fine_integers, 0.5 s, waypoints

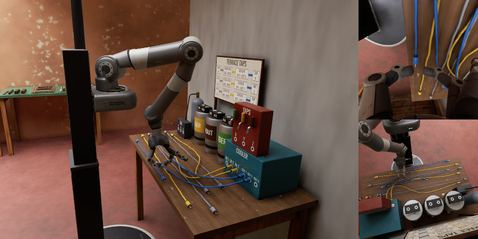R 290 -84 74, 9 -24 -97, 99 -5 10, 19, tips 0 -22 157, 30 125 157, 0 20 160, -30 125 157. Base. Camera -150 -1258 696, 40 87 -28, 91 -41 2
28980,-8359,7414,21074,19889,-1543,1852,0,-2212,15749,3034,12464,15673,0,1970,15966,-3034,12460,15708,0,0,0

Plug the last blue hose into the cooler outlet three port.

28954,-8340,684,21150,20021,-1915,1870,0,-2258,15749,3034,12467,15669,0,2027,15981,-3034,12436,15735,-2,0,-1
